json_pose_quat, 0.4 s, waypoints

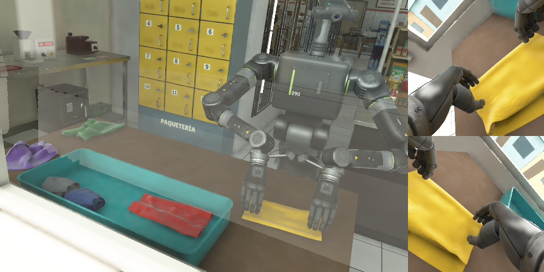R 542 -12 835, 2 1 -100, 96 27 2, 42, tips 15 19 125, 21 75 126, 4 75 125, -13 75 122, -28 77 109. L 513 177 834, 3 0 -100, -100 -2 -3, 42, tips 15 -18 125, 21 -75 126, 4 -75 126, -12 -75 121, -27 -77 110. Base. Camera 1489 221 1463, -83 -40 -38, -46 88 9
{"right": {"position": [0.542, -0.012, 0.835], "rotation": [0.007, 0.606, 0.795, 0.009], "gripper": 0.042, "thumb": [0.015, 0.019, 0.125], "index": [0.021, 0.075, 0.126], "middle": [0.004, 0.075, 0.125], "ring": [-0.013, 0.075, 0.122], "little": [-0.028, 0.077, 0.109]}, "left": {"position": [0.513, 0.177, 0.834], "rotation": [0.011, -0.716, 0.698, -0.011], "gripper": 0.042, "thumb": [0.015, -0.018, 0.125], "index": [0.021, -0.075, 0.126], "middle": [0.004, -0.075, 0.126], "ring": [-0.012, -0.075, 0.121], "little": [-0.027, -0.077, 0.110]}, "base": [0.000, 0.000, 0.000]}

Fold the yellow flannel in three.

{"right": {"position": [0.543, -0.012, 0.820], "index": [0.021, 0.076, 0.125], "ring": [-0.012, 0.075, 0.121]}, "left": {"position": [0.514, 0.177, 0.819], "thumb": [0.015, -0.017, 0.125], "middle": [0.004, -0.076, 0.126], "ring": [-0.012, -0.076, 0.121], "little": [-0.028, -0.077, 0.110]}}
